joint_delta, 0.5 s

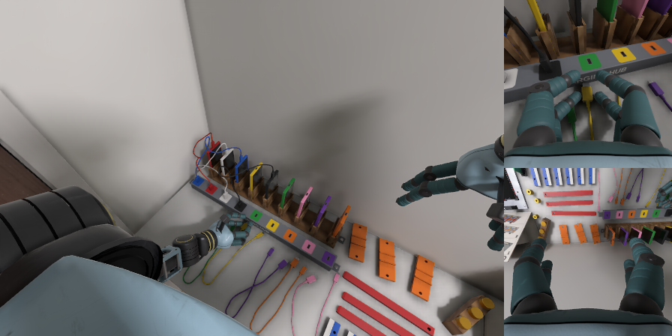R joints 94 36 -80 102 -84 101 157, 453 -110 427, 0 0 -100, 0 100 0, 112, tips 19 -66 131, 19 66 131, -19 66 131, -19 -66 131. L joints -29 18 -3 84 137 -15 -36, 394 272 28, 86 -24 -45, -27 -96 0, 20, tips 19 18 131, 19 -18 131, -19 -18 131, -19 18 131. Torso joints 878. Base. Camera 115 44 772, 52 36 -78, 57 -82 0

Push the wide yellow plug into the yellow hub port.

L499501500500500500501480t500481492i500528487m500529486r500471486 B500500500
